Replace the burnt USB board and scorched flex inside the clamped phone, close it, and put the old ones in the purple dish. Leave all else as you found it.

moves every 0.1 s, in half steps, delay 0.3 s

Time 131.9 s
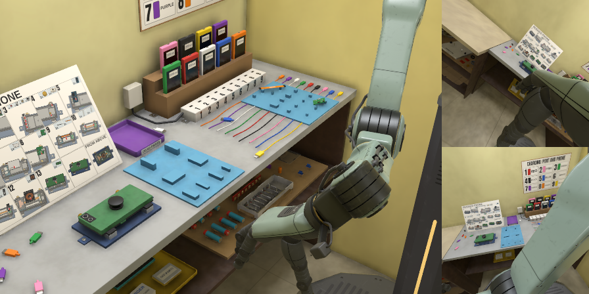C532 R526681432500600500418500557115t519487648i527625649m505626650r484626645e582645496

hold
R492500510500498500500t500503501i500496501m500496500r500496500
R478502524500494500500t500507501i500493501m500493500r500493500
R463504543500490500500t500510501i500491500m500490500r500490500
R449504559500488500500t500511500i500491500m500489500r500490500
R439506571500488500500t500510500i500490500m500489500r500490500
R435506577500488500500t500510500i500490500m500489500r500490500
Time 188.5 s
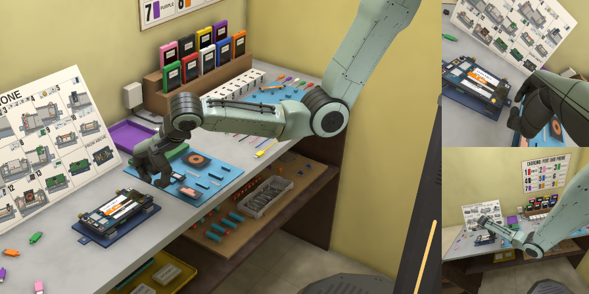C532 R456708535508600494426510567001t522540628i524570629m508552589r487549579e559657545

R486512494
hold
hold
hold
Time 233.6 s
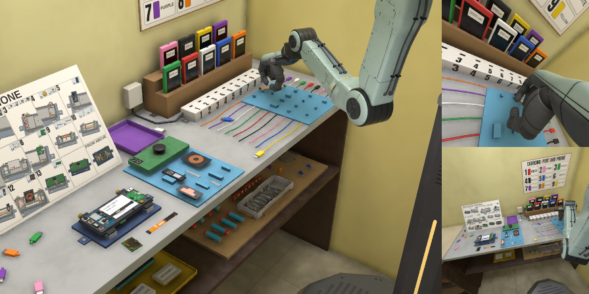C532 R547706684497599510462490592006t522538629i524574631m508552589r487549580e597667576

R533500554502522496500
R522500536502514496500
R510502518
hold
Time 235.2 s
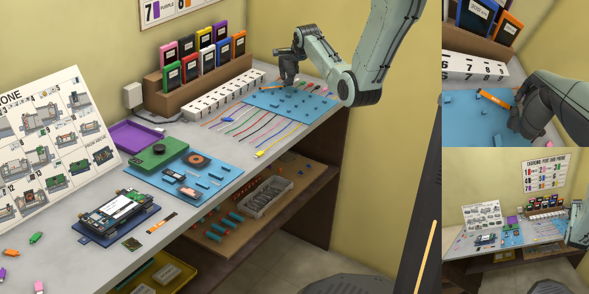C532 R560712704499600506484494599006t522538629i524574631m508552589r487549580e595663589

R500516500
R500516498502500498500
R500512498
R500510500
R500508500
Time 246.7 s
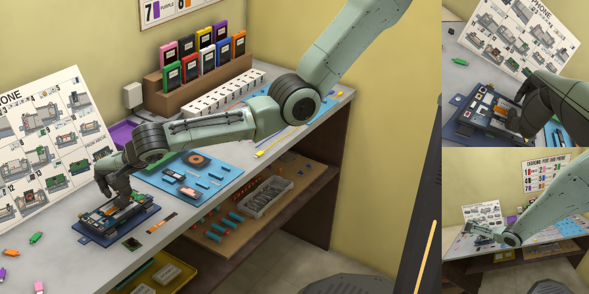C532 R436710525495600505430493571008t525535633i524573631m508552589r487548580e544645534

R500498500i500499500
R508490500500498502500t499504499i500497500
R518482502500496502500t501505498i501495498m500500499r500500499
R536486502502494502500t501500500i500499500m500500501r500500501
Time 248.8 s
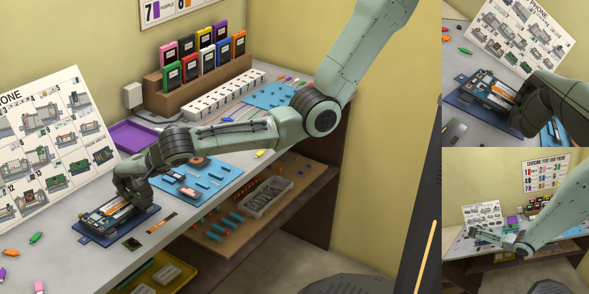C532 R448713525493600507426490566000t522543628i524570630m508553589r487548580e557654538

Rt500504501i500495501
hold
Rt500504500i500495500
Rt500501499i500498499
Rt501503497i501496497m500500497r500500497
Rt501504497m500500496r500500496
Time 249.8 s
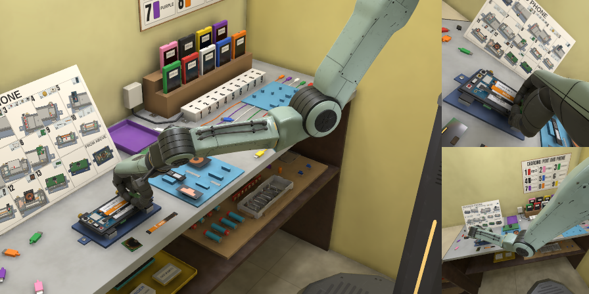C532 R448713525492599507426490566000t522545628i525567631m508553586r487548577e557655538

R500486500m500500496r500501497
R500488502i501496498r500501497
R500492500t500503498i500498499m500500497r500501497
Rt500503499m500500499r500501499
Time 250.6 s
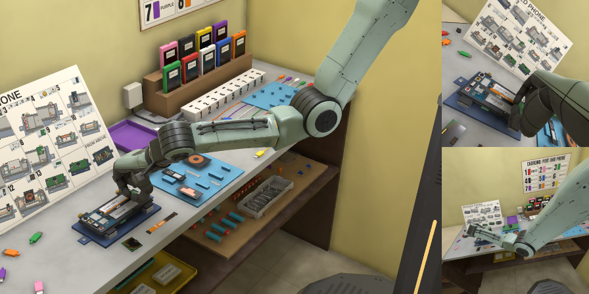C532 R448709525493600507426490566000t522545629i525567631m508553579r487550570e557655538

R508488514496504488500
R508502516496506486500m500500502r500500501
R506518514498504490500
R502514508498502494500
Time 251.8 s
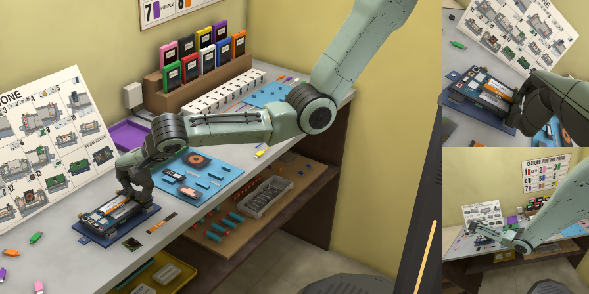C532 R450711528504600502428502570000t522545629i525567631m508553582r487550573e553652539

R502502500t500499500i500501500
R502496500
R500490500t500500499
R488488494502500504500t500499500i500502500m500500502r500499502
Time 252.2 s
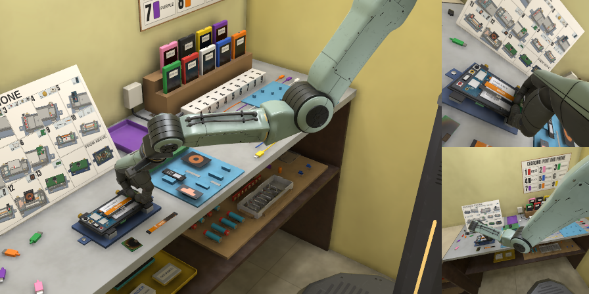C532 R450712528506600501429504570000t522545629i525567631m508553582r487550573e552652539

R478492486504500510500t500496500i499505500m500500503r500499504
R470496480506502512500r500499505
R464498476506502514500m500500503
R466498480506500514500m500500503r500500503
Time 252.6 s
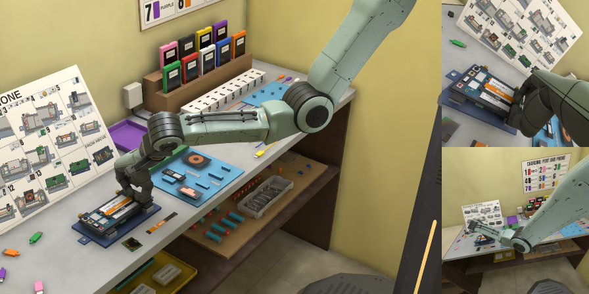C532 R449710527504600502429501570000t522544629i525569631m508553583r487549574e552651538

R476498484506500512500
R488498492m500500502
R496498498t500501500m500500502
hold
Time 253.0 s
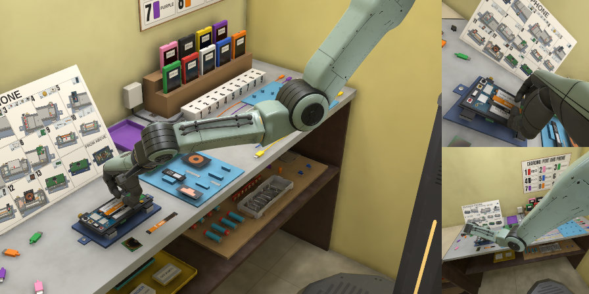C532 R441710523495600507430491570004t522540629i524573631m508553587r487549579e548648534

hold
R500510500
R500518500498500502500
R502520500
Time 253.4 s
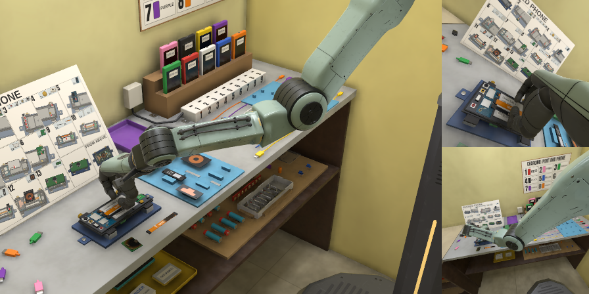C532 R440710523493599508430489571003t522541629i524573631m508553589r487549580e547647533

R504520500
R506524498
R504528500t500498502
R504526502t501496504
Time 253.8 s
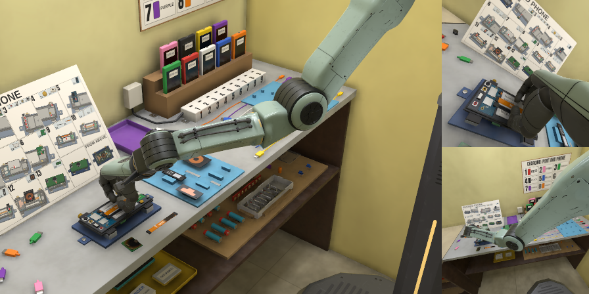C532 R440713522491599507430489571001t522543627i524573631m508553589r487549580e547647533

R504526502t501494505
hold
R502524502t502493506
R502518504t502492507i500499501
R500510506t502491508
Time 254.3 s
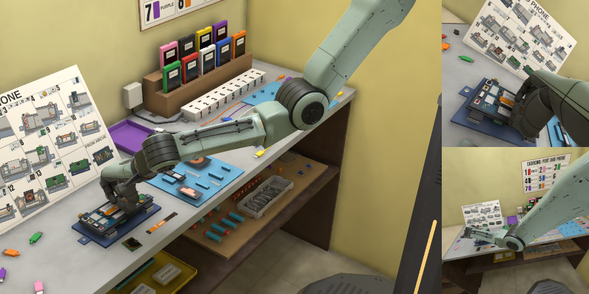C532 R440713522491599506430489571000t521544625i524573630m508553589r487549580e547647533

R498502506t502491507
R498498506t502491506
R500492502
R502486498
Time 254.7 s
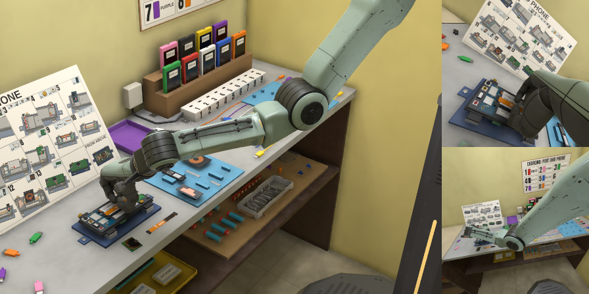C532 R440712522492599506430490571002t522541629i524572631m508553589r487549580e547647534

R502488498t500498501
Rt499504497
Rt498506496
R500500500
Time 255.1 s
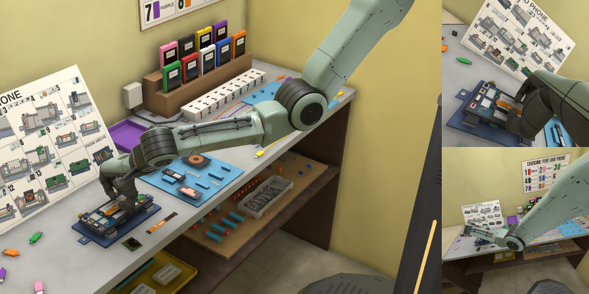C532 R440710523492599507430489571009t524534633i524572631m508553589r487549580e548648534

R500502500t499503498
R500510500
R500516500502502498500
R502518498
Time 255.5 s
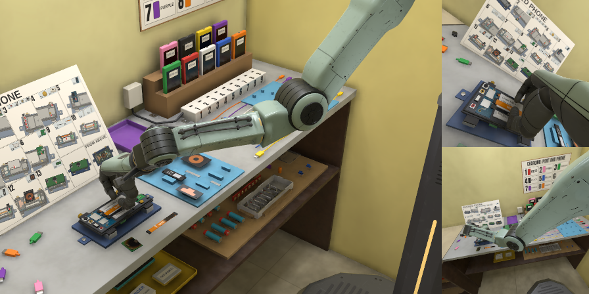C532 R440710523492599507430489571003t522540629i524572631m508553589r487549580e548648534

R502516496500500500500
R504520498
R504524500t501498502
R504528500t502497504
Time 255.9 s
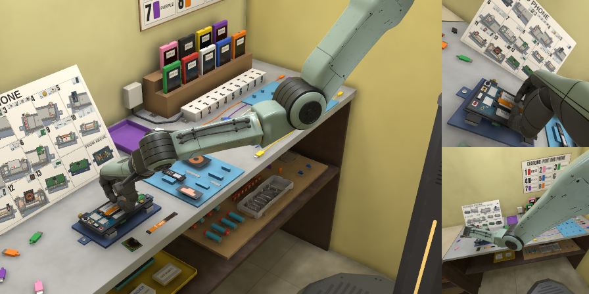C532 R440713522493599508430489571001t521542627i524572631m508553589r487549580e547647533

R504534498t502496505
Rt502495505
Rt502494506
R504534500t503494506
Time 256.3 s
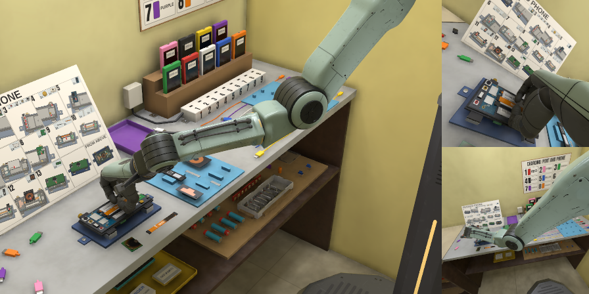C532 R440713522491599507431489571000t521543625i524572630m508553589r487549580e547646533

R504532500t503493507
R502526502t503492507
R502520502t504491508
R500514504
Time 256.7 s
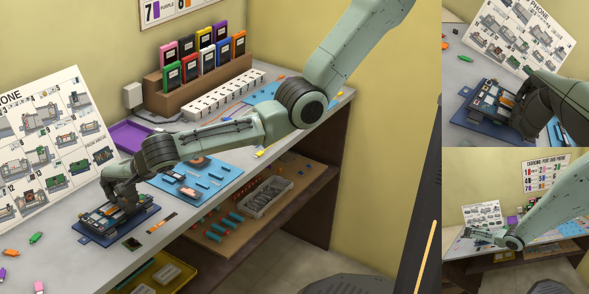C532 R440713522491599507430489571000t521544626i524573630m508553589r487549580e547647533

R498510504t504490508
R498506502
R498500502
R500494498
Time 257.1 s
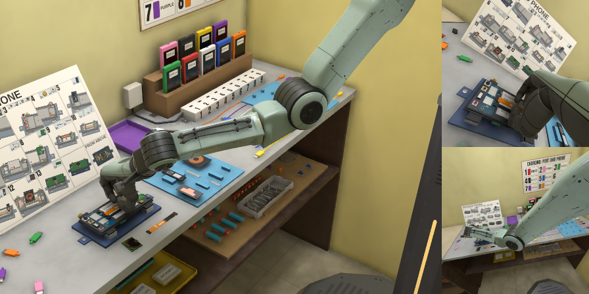C532 R440712523492599507430490571002t522541629i524572631m508553589r487549580e547647533

R502490496t502495502
R504490498t500498500
Rt498502497
Rt497505496
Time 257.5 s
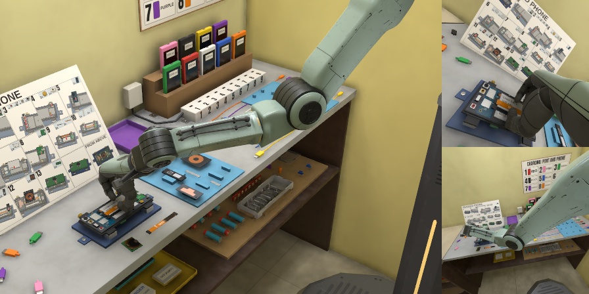C532 R439710522493599507430490571009t525535634i524572631m508553589r487549580e547647533

Rt498505496
R500500502t499504497i500498499
R508492506500498500500t500500498i500499499
R520484512498496500500t500505497i501494497m500500498r500500499
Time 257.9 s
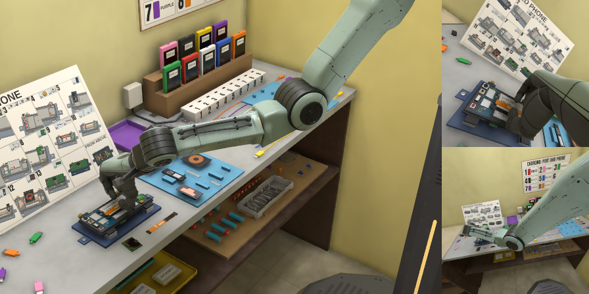C532 R440710523493599508430489571005t523538630i524572631m508553589r487549580e547647533

R534488520498496498500t499500500i500499500m499500500r500499500
R544498525498494498500t500503501m500500501
R538510521t501505498i501495498m500500499r500500499
R524516514500498498500t500500501i500501501m500500501r500501500
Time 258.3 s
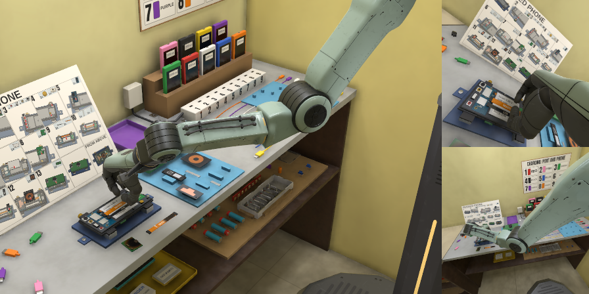C532 R444707525493600507429490569000t522542627i525568629m508553588r487548579e552652536

R510512506t500500501
Rm500500501r500500501
R502502502500500500500
hold
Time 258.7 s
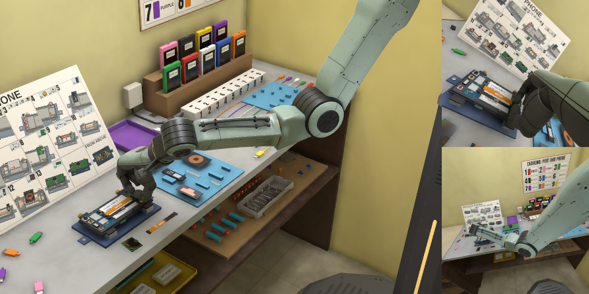C532 R450710528493600506427491568000t523543628i525569630m508553590r487549579e559656540

R500500500
hold
R500504498
R502508498
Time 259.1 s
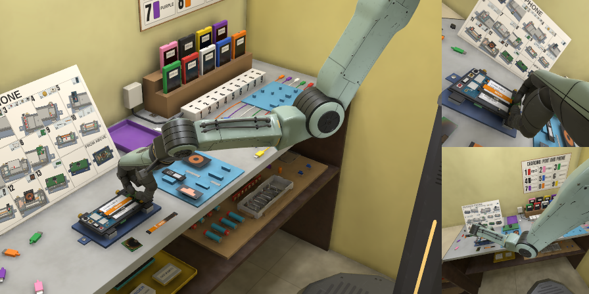C532 R450710529493600506427491568000t522543629i524570631m508553590r487548580e559656540

R502510500
R502512500
R500510500
R500508500
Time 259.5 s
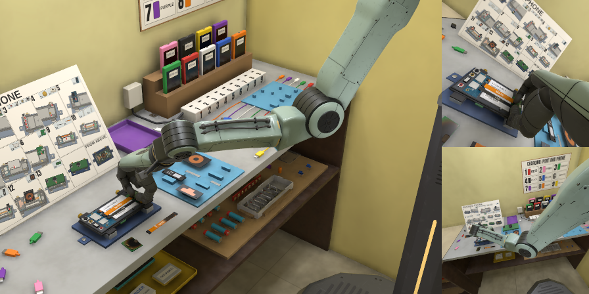C532 R450711528494600506427491568000t523543629i524570631m508553590r487548580e559656540

hold
hold
R500504500t500502500i500498500
Rt499506500i500495500
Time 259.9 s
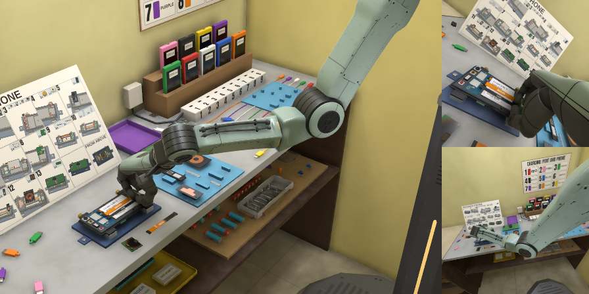C532 R450713528493600506427491568000t523543629i525570631m508553590r487548580e559656540

hold
Rt500505499i501495500
Rt501502498i501498499r500500499
Rt501504496i501496497m500500496r500500497
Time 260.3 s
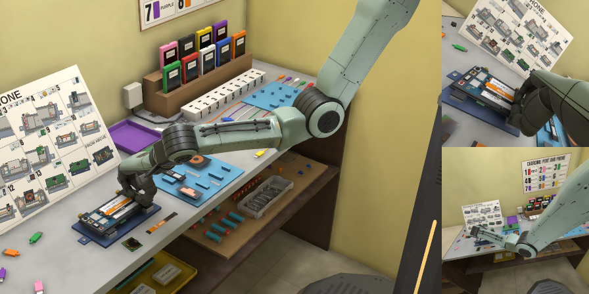C532 R450712528493600506427491568000t522546630i524568631m508553589r487548580e559656539

Rr500500496
Rt500505497i500495498m500500496
R502502500m500500496r500500497
R502500500m500500496r500500497
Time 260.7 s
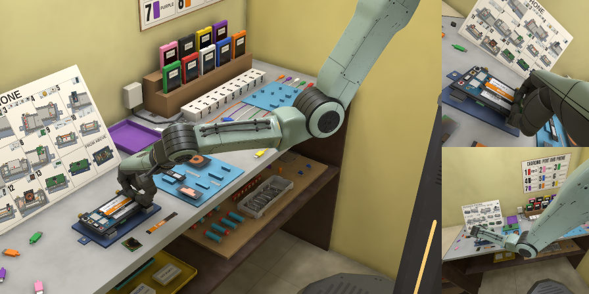C532 R450713528493600506427491568000t522545629i525568630m508553587r487549578e559656540

R500496500
R500490500m500500496r500501497
R500486500t501505498i501496498r500501497
R500486500t501503499i501497499m500501497r500501497
